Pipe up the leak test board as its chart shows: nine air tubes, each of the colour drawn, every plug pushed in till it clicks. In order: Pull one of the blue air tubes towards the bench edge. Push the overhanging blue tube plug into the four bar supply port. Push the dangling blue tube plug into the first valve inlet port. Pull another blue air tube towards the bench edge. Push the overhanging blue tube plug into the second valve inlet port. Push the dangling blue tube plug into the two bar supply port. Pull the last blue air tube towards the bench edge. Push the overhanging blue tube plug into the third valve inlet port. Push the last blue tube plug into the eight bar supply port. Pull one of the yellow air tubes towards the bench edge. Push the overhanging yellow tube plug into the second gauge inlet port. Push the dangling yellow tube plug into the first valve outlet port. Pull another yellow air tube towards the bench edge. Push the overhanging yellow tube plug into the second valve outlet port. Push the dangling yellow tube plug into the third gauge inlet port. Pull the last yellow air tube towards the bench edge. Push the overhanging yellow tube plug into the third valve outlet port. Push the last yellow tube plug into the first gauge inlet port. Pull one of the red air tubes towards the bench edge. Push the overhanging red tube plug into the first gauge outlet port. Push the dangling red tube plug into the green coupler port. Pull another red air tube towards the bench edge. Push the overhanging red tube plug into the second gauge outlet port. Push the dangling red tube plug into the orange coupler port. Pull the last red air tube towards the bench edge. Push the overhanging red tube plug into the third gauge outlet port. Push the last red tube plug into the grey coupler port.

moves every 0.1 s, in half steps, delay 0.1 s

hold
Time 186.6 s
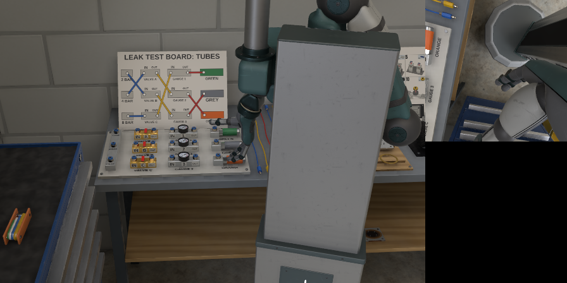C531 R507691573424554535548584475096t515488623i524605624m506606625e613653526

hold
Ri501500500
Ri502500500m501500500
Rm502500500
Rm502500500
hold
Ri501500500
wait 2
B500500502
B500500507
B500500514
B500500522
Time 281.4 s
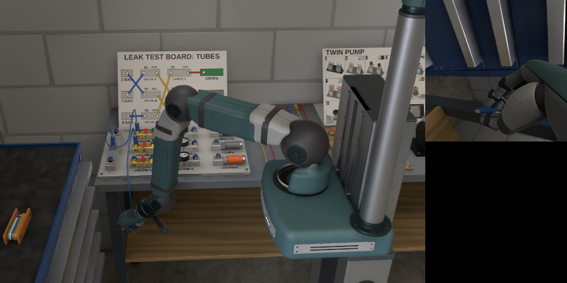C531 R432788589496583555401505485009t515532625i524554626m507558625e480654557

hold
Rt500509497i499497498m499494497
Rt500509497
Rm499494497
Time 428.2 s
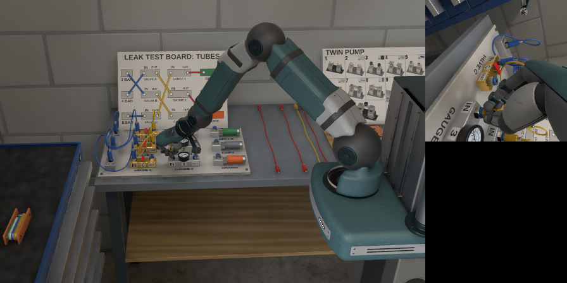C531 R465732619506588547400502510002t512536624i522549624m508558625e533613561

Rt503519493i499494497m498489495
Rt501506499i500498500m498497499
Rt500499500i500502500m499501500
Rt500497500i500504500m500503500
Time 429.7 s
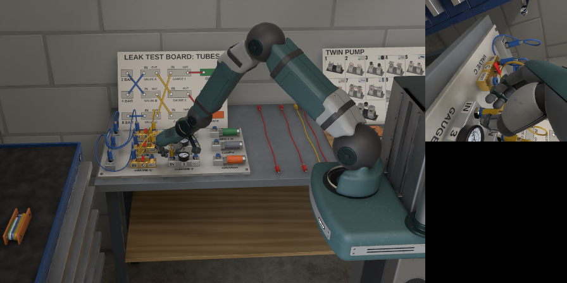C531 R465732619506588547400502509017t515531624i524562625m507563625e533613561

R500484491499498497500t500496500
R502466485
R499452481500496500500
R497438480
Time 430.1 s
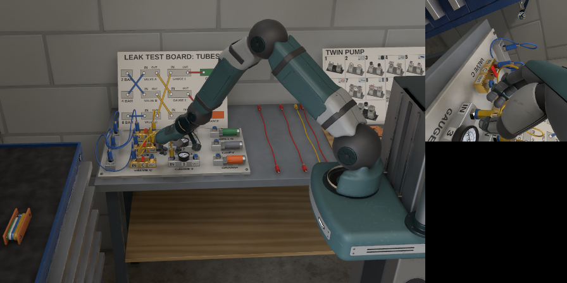C531 R465727616506588547400503508026t515526624i524567625m507567625e534611559

R499430481
R512418486493502496500
R528414495486508492500
R543430513479518488500
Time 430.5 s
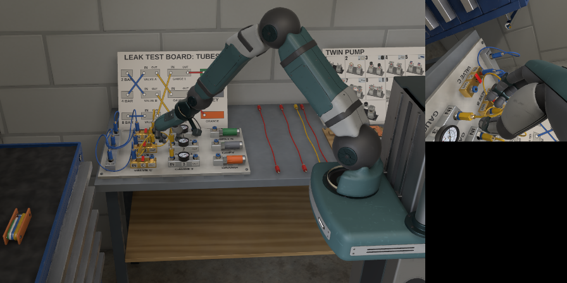C531 R466712613508589545400504508026t515526624i524567625m507567625e540601554

R553454527475524486500
R559474535473528483500
R559480537475528484500
R561482538475528484500
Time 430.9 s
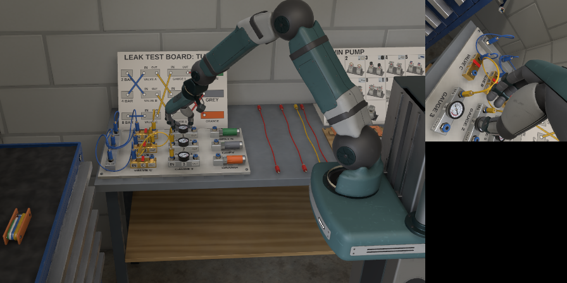C531 R477703617523594527404517523026t515526624i524567625m507567625e547596552

R559484537476528485500
R559486537475530486500
R558486539475530486500
R560486540476530485500
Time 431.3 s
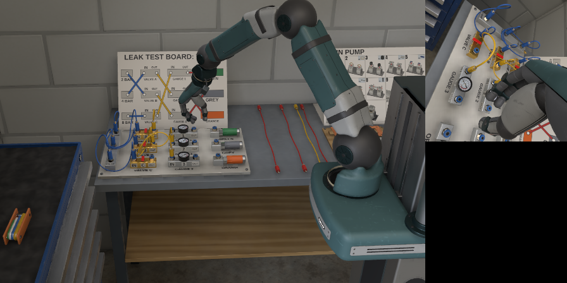C531 R490700623535594504413531538026t515526624i524567625m507567625e550597557

R559488537476530485500
R559486537478530486500
R560486536478530486500
R559486535478530486500
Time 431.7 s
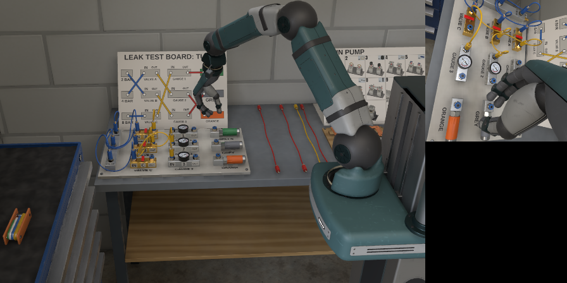C531 R502697630543588481426546549026t515526624i524567625m507567625e551600564

R555490533478528486500
R545492527483522489500
R531494519488516493500
R516496509493508496500
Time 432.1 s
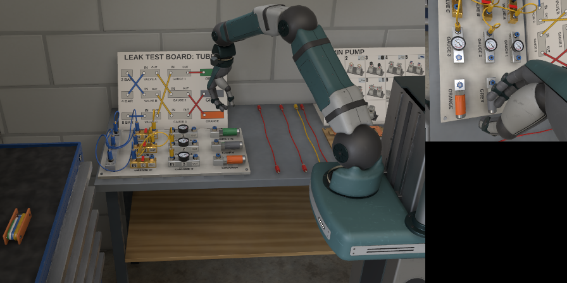C531 R512695635544581461440559554026t515526624i524567625m507567625e553605571

R505498503
R500500500500500500500
hold
R500500500 B499500500
B493500500
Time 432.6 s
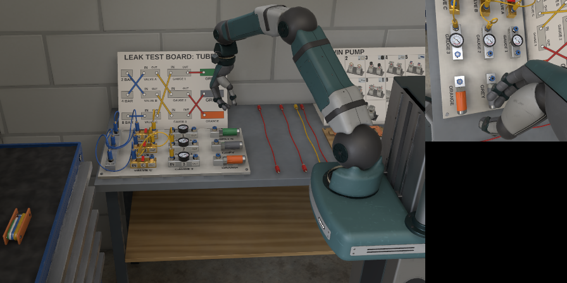C531 R513694636544580459442561554026t515526624i524567625m507567625e554607573

B483500500
B472500499
B461500499
B451500499
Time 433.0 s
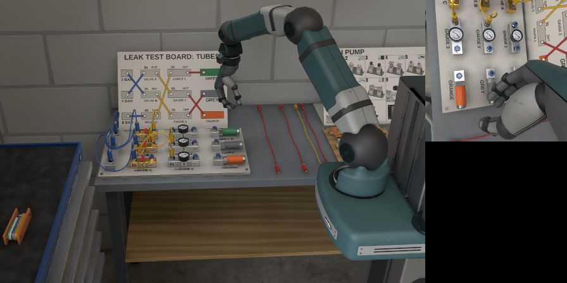C531 R519694636545579459442561554026t515526624i524567625m507567625e560607573

B442500500
B436500500
B431500500
B429500499
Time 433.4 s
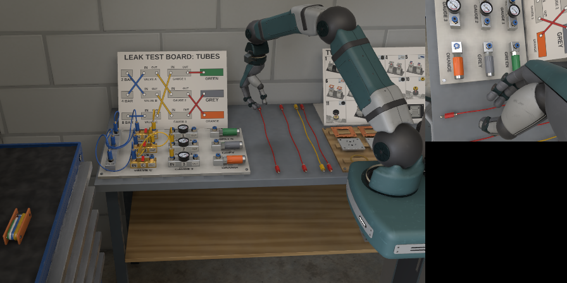C531 R542694638544580459442561554026t515526624i524567625m507567625e582607575

B429500499
B431500499
B435500499
B441500499
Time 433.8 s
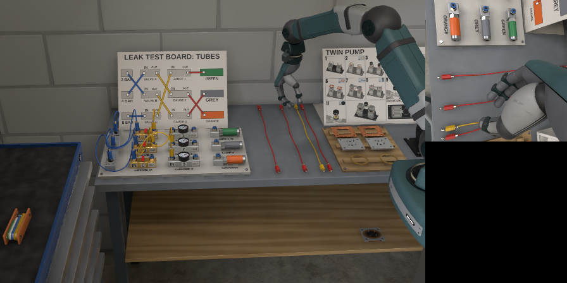C531 R571694640544580459442561554026t515526624i524567625m507567625e611607576

B448500500
B457500500
B468500500
B480500500
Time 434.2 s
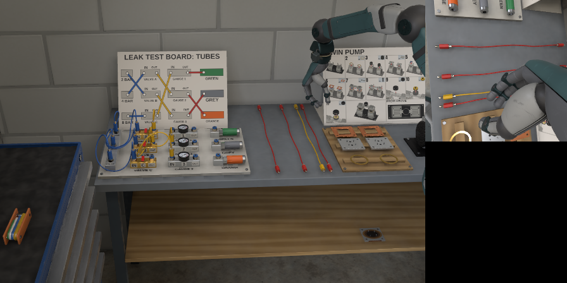C531 R593694641544580459442560554026t515526624i524567625m507567625e633607578

hold
hold
hold
R498522499 B499500500
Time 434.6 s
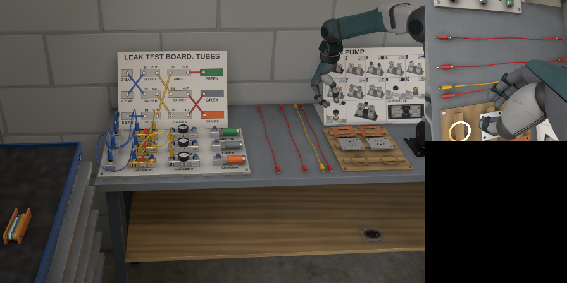C531 R598694641544580459442561554026t515526624i524567625m507567625e638607578

R498546499
R496578498
R494600499
R493614496
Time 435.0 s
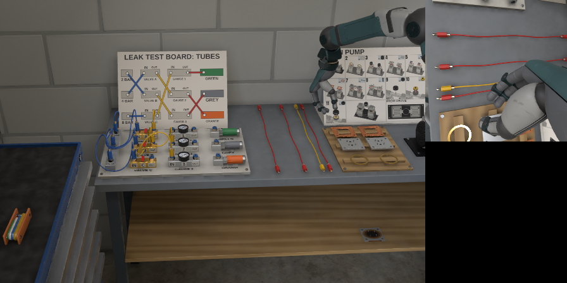C531 R598703641544580458442561554026t515526624i524567625m507567625e637610580

R495616497
R495614497
R493606496
R495584497
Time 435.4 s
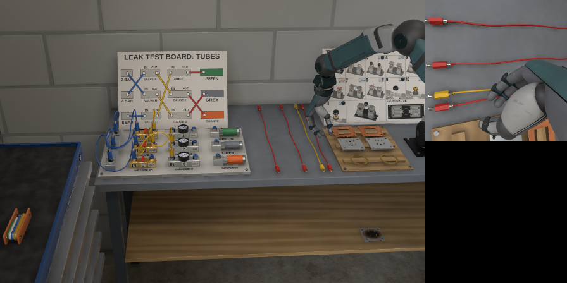C531 R597729641545579458442561554026t515526624i524567625m507567625e631623587

R496560498
R498542499
R500532496
R502518485
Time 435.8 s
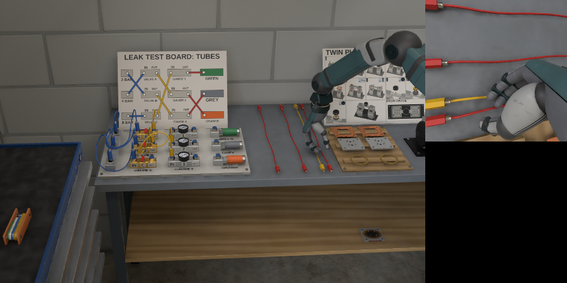C531 R596740640544579458442561554026t515526624i524567625m507567625e630628589

R502508467
R504506447500500500500m500502500
R505504437
R505504432m500503501
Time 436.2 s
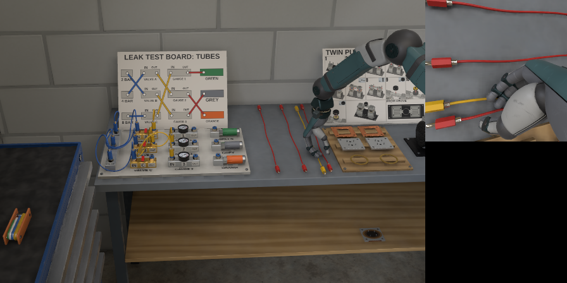C531 R596742635544580459441560555024t515526624i523566625m506565625e629625587

R504504431i501502501
R504504431i501503501m500504501
R505504432m500504501
R506504439
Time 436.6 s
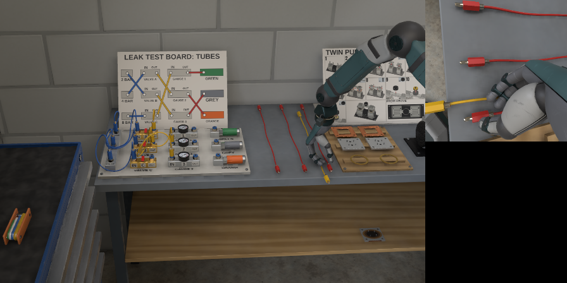C531 R596742623543581460441559555025t515526624i523566625m506566625e629618582

R505502450m500504501
R503486470
R502468485498498499500m500504502
R498454492504492502500m500502501
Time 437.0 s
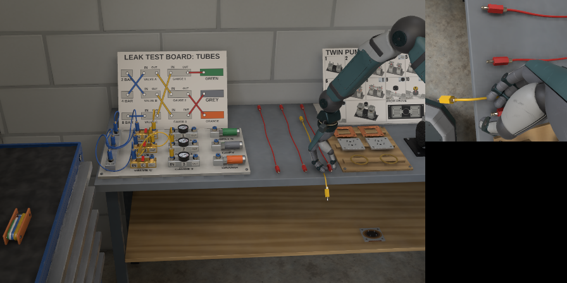C531 R597740613544580459441560555027t515526624i524568626m506569626e629612577

R495454488508486507500i500499500m500498500
R492470482513478509500m500497499
R489488478518474512500
R488498477520472513500
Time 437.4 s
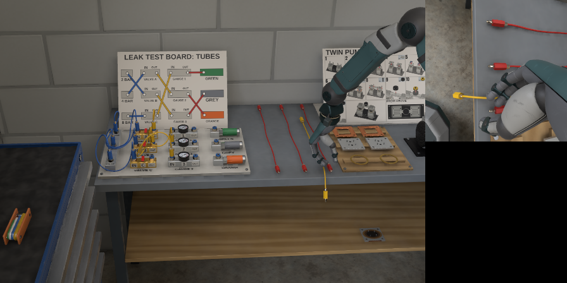C531 R596733611544584468434554552027t515526624i524568626m506568626e631606572

R490502476520472513500
R488504475521470512500
R488504475521470512500
R488504475523472513500
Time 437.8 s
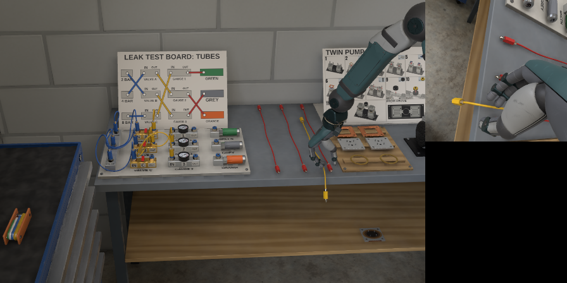C531 R593734607539592492418539542026t515526624i524568626m506567625e632600566

R488504475523472513500
R488504475524472511500
R490506476522474510500
R493506480518480508500
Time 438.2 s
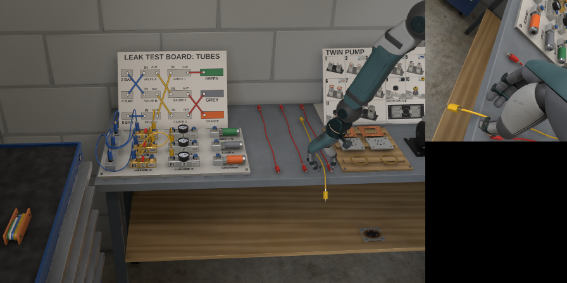C531 R591735603532594512409527532026t515526624i524568626m506567625e631599563

R494504485512486507500
R495502493507492504500
hold
hold
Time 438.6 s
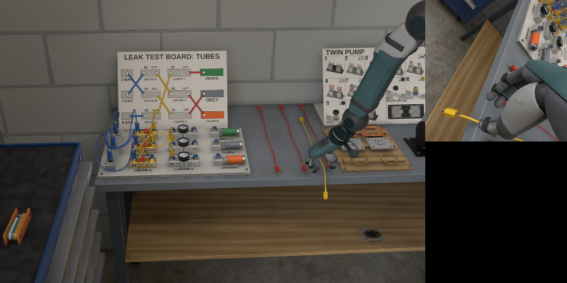C531 R590735601525594525405520524026t515526624i524568626m506567625e630599561

R501500498
R501502498
R503520490
R507542483502498501500
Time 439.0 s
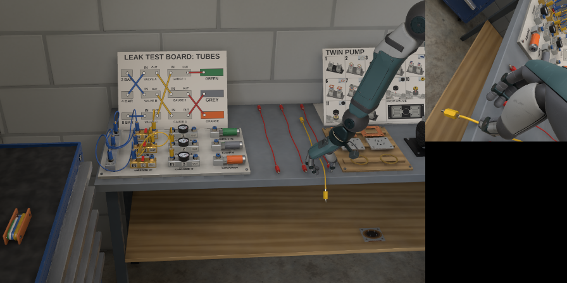C531 R590736601525594525405519524026t515526624i524568626m506567625e630599561

R512566479503496504500
R512578482504498505500
R514574492
R513560505502504501500
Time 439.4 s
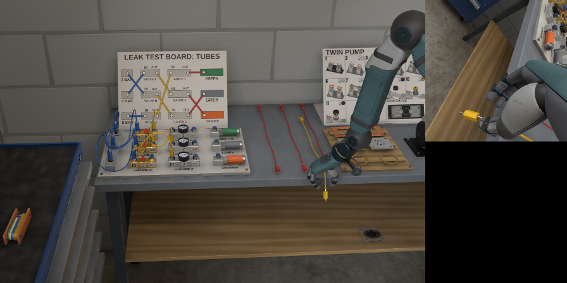C531 R592749597523593527404517523026t515526624i524568626m506567625e624606566

R512548511
R510536510500504500500
R506522506
hold
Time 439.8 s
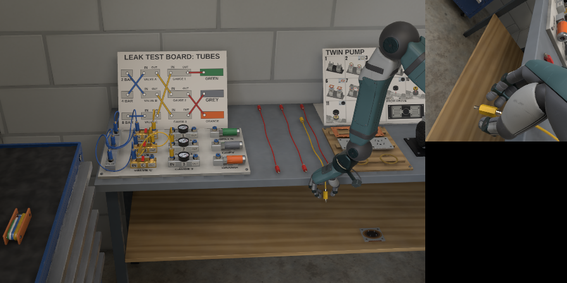C531 R594759599524593526405517525026t515526624i524568626m506567625e620616572

hold
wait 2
R497500501
R497500501499496497500
R498500504498496495500
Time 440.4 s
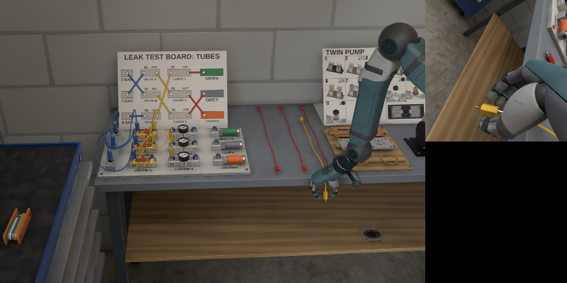C531 R594759599524593526405517525026t515526624i524568626m506567625e619617573

R498500504498496495500
hold
hold
hold
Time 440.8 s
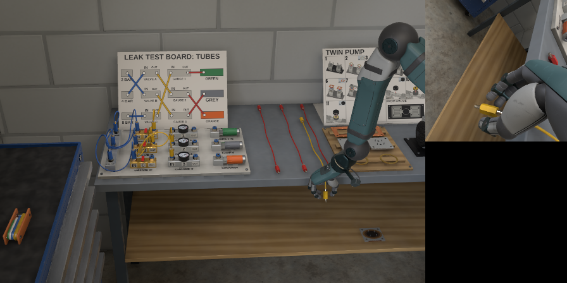C531 R594759600526593526405520522026t515526624i524568626m506567625e619616572

Rt500505500i500493500m500495500
hold
Ri500493500m500495500
Rt500504500i500493499m500494500
Rt500504500i500493499m500495500
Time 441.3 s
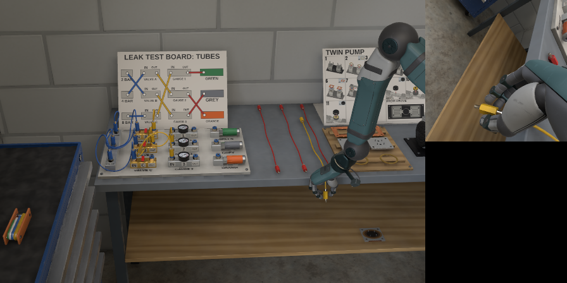C531 R594759600526593526405520523016t515530624i524561626m506563626e619616572

Rt500504500i499493500m500494500
Rt500505500m500494500
Rt500501500i500496500m500499500
Rt500506498i499498498m500498498
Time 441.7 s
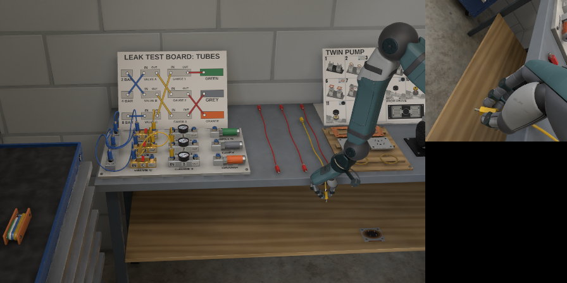C531 R594759600526593526405520523007t515533625i524554626m507557627e619616572

Rt501511496i499497498m499496497
Rt501514495i498496497m499493496
hold
Ri499494498m500492497
